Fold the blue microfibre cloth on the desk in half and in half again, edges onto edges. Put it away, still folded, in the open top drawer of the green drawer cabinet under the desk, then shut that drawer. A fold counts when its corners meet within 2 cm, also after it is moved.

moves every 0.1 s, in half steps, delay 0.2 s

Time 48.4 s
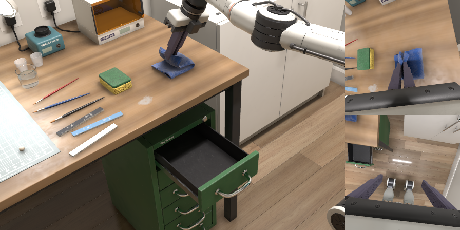C539 R603619535500600500578500562128e677565539 L486671533459590515574522564007e549611456

L493506493
hold
hold
hold
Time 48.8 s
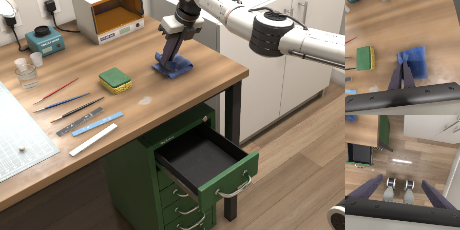C539 R603619535500600500578500562128e677565539 L484673531461590517575520563007e548612455

hold
L500498500
L500486500
L499470501501496501540
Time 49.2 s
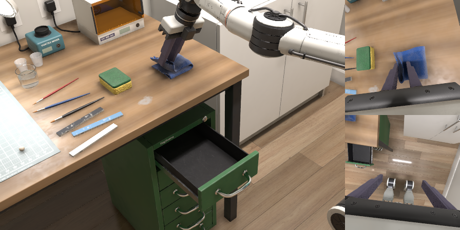C539 R603619535500600500578500562128e677565539 L484672531461590517575520563026e548612455

L497464503504490501540
L493466504509484503540e503482503
L489474506513476507540e500482500
L486482509516472507540
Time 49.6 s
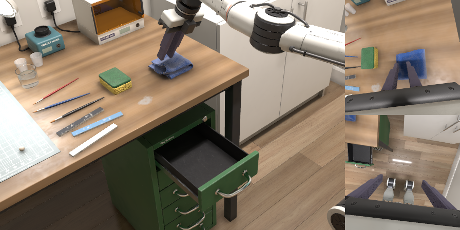C539 R603619535500600500578500562128e677565539 L482665532457589518568518571049e549609455

L486486509516470507540
L486488509517468508540
L486486509517468508540
L485486508516468507535
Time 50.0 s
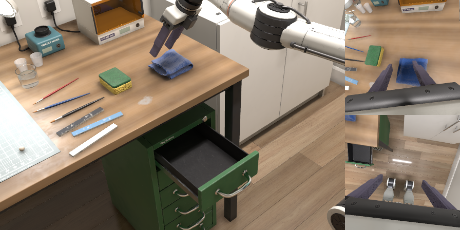C539 R603619535500600500578500562128e677565539 L480662533449584518551513585079e549608455

L486488509516468507500
L487490507516470507500
L489490506514476505500
L492492503511482505500
